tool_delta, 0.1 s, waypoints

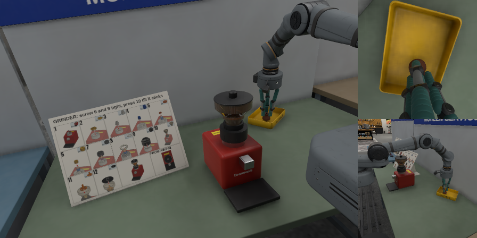R 359 491 970, 0 100 8, 97 -2 24, 21. Base. Camera 542, -5 44 90, 99 12 0

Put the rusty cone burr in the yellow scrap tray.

R499500512500502500491 B500501500
